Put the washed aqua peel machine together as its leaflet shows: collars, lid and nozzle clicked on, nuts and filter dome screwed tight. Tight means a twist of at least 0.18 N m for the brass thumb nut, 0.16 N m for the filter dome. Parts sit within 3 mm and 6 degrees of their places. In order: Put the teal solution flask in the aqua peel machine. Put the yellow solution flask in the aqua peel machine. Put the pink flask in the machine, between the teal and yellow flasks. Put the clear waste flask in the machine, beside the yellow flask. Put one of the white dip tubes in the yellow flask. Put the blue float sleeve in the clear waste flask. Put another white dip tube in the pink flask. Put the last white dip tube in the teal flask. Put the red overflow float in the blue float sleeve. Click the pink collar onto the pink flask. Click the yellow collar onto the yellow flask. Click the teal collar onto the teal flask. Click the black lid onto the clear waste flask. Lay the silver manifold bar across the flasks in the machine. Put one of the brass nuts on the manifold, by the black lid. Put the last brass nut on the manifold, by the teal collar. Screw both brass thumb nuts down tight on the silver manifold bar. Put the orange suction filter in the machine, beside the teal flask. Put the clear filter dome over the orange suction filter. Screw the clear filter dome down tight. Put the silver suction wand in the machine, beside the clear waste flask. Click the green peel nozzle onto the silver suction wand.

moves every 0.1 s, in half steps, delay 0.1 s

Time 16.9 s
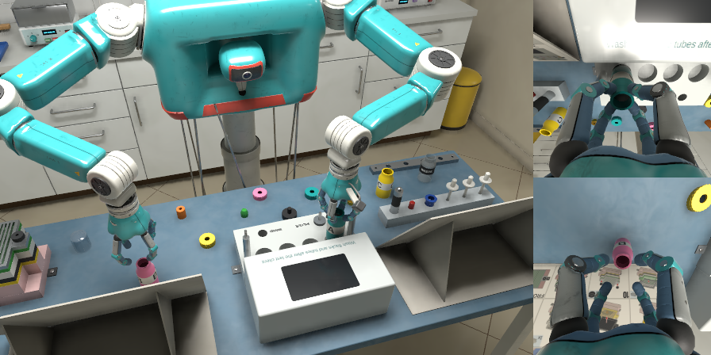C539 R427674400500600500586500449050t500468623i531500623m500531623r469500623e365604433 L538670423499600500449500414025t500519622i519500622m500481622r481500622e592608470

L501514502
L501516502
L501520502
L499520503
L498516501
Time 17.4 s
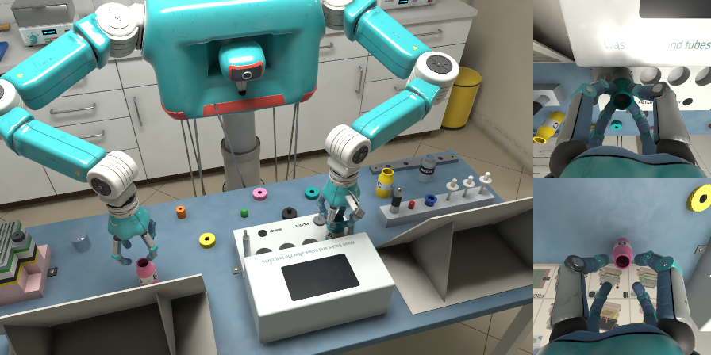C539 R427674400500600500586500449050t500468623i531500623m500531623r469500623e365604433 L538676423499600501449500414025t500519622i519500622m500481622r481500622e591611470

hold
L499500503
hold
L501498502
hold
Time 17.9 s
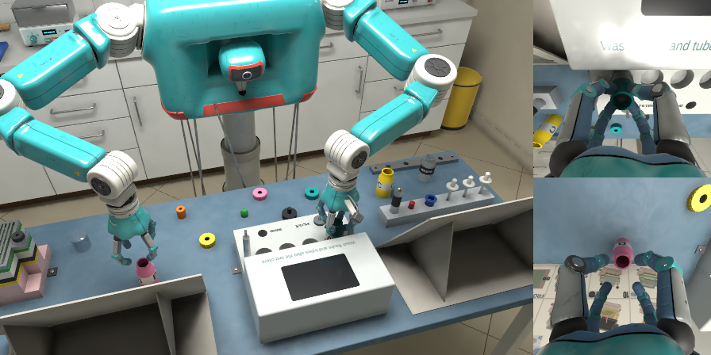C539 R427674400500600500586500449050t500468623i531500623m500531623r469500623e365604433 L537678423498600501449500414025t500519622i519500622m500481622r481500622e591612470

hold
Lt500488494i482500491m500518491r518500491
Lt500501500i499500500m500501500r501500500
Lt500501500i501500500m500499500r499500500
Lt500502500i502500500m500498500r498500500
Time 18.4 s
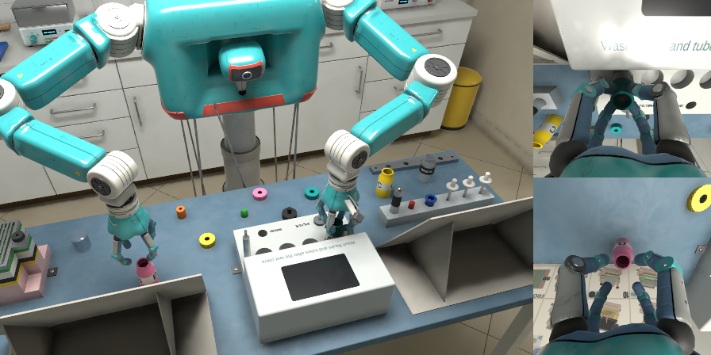C539 R427674400500600500586500449050t500468623i531500623m500531623r469500623e365604433 L538678423498600501449500414027t500520622i520500622m500480622r480500622e591612470

Lt500503500i503500500m500497500r497500500
Lt500506500i506500500m500494500r494500500
Lt500506500i506500500m500494500r494500500
Lt500504501
hold
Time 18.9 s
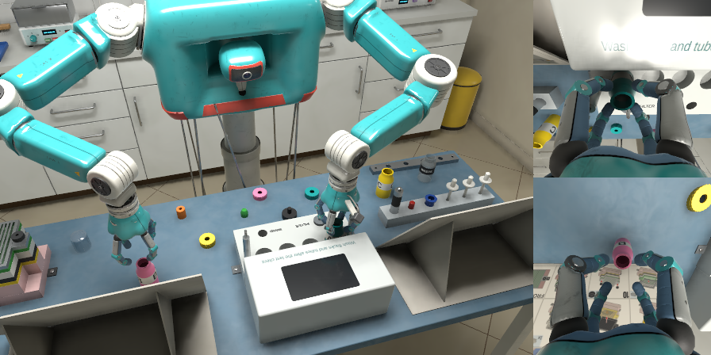C539 R427674400500600500586500449050t500468623i531500623m500531623r469500623e365604433 L538679423499600501449500414040t500527622i526500623m500474622r473500623e591612470

Lm500498501
L498488501
L498472501i501500500
L501448502
L499424503
L504420507t500503500i503500501m500497500r496500501
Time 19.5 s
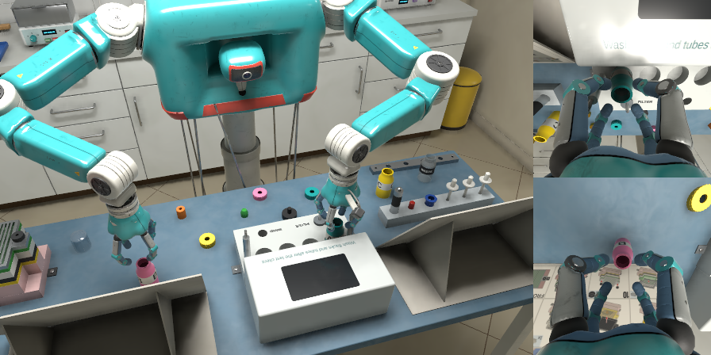C539 R427674400500600500586500449050t500468623i531500623m500531623r469500623e365604433 L538673423498600501449500414044t500528623i528500623m500471623r472500623e592609470

L510430515
L522450529t500503500i503500500
L535474545r499500500
L547494561
L558510573
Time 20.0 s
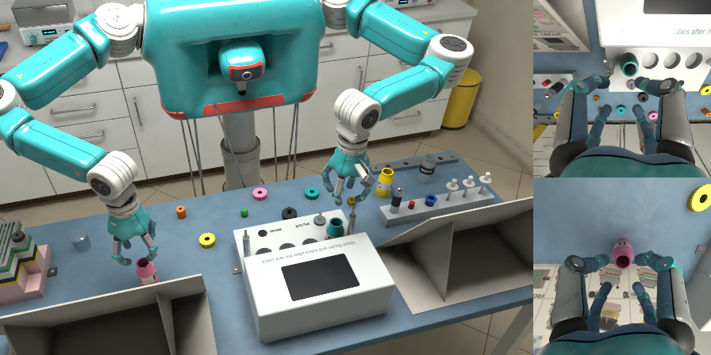C539 R427674400500600500586500449050t500468623i531500623m500531623r469500623e365604433 L541658427499600500449499414050t500531623i531500623m500468623r469500623e599601474

L564520580
L565526581
L564528580
L564530580
L564530580
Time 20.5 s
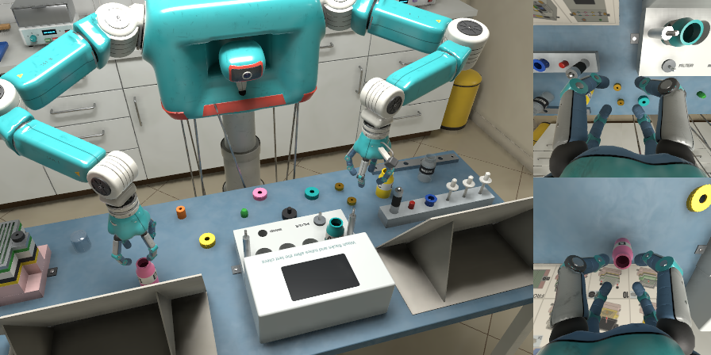C539 R427674400500600500586500449050t500468623i531500623m500531623r469500623e365604433 L560663450499600500449500414050t500532623i532500623m500468623r469500623e615600495

L564530580501500497500
L561530579
L558532573
L546534557
L527532535
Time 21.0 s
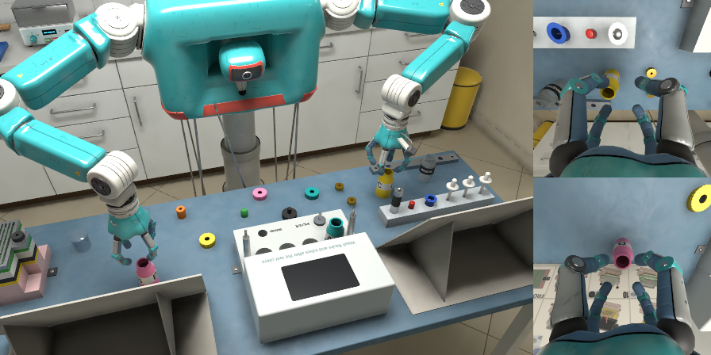C539 R427674400500600500586500449050t500468623i531500623m500531623r469500623e365604433 L577673471500600501449500414050t500532623i532500623m500468623r469500623e623594520

L513524516
hold
hold
hold
L497512506
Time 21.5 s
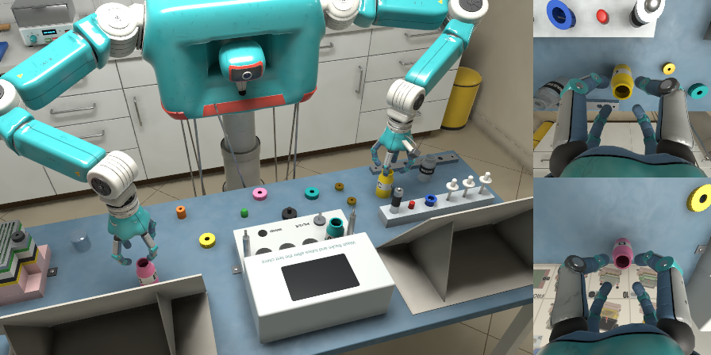C539 R427674400500600500586500449050t500468623i531500623m500531623r469500623e365604433 L581678476500600501449501414050t500532623i532500623m500468623r469500623e624594525

L494526510
L497528508
L500522504
L498510501e499506494
L498502501e498500492
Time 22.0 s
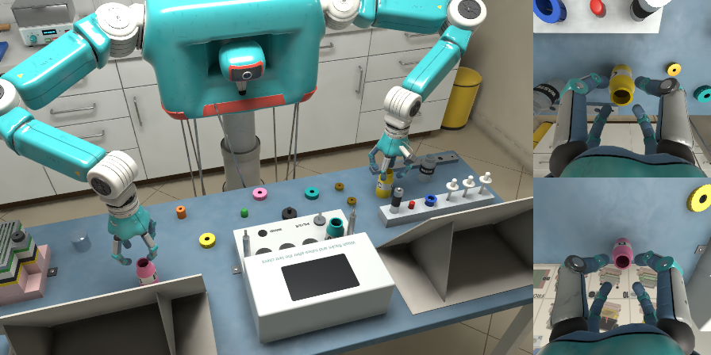C539 R427674400500600500586500449050t500468623i531500623m500531623r469500623e365604434 L580684477500600501449501414050t500532623i532500623m500468623r469500623e624598524

hold
Lt500496500i496500500m500505500r505500500
Lt500488500i489500500m500512500r512500500
Li489500500m500512500
Lt500496499i494500499m500507498r507500498
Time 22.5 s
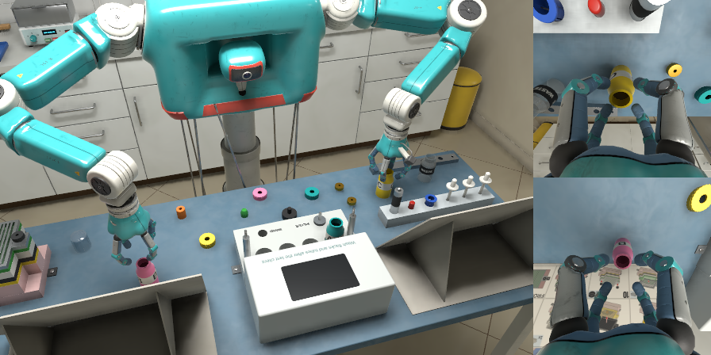C539 R427674400500600500586500449050t500468623i531500623m500531623r469500623e365604434 L580684477500600501449501414042t500527623i528500623m500472624r473500624e623598524

Lt500486493i478500490m500523489r522500489
Lt500477487i468500480m500533479r532500479
L501494502t500475485i466500477m500534477r533500477
L500480500t500479488i470500481m500529481r528500482
L495462496t500480489i471500482m500529482r528500483
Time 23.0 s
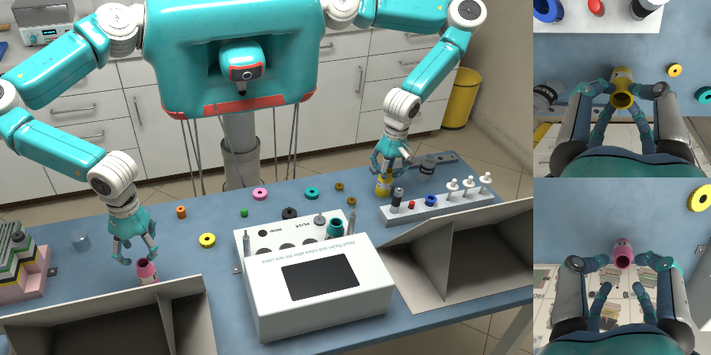C539 R427674400500600500586500449050t500468623i531500623m500531623r469500623e365604433 L580684477500600501449501414025t500519622i520500622m500481622r482500621e624597524

L482450487i472500483m500528483r527500483
L467444475r527500484
L448448457
L432458443
L424462436t500481490i473500484m500527484r526500484
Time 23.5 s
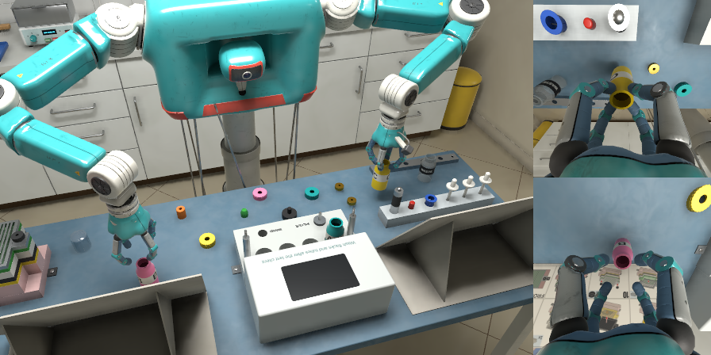C539 R427674400500600500586500449050t500468623i531500623m500531623r469500623e365604433 L573672471500600501449500414025t500519622i520500622m500481622r482500622e623595518

L423464434e464524399
L421464435e457516400
L421462435
L421464435
L421464435t500482490i473501485m500526485r526501485
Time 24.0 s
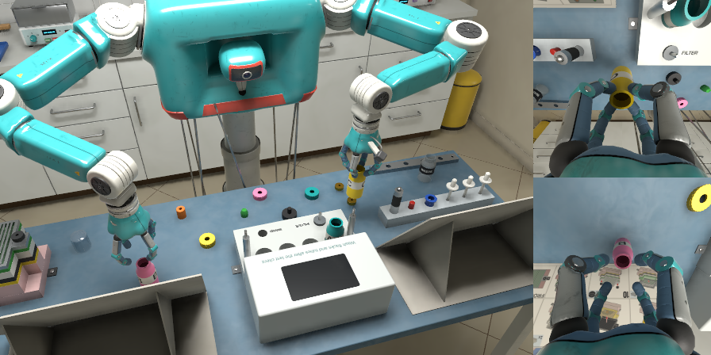C539 R427674400500600500586500449050t500468623i531500623m500531623r469500623e365604434 L552662453500600501449501414025t500519622i520500622m500481622r482500622e612602491

L420464433i474501485r525501485
L421468435i474501484r525501485
L426482439i474501484r525501485
L432496443
L431516441
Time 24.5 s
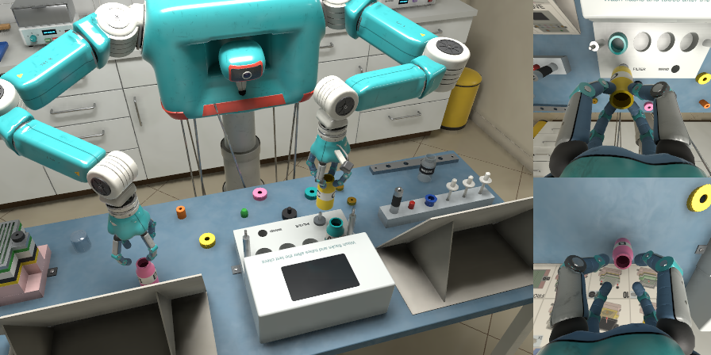C539 R427674400500600500586500449050t500468623i531500623m500531623r469500623e365604434 L530655434500600501449501414025t500519622i520500622m500481622r482500622e593602469

L428532440
L430540444t500481489i472501483m500528483r527501483
L437544449t500478487i469501480m500531480r530501480
L458542468t500476485i466501476m500534477r533501477
L480534483t500475484i465501474m500535475r534501475
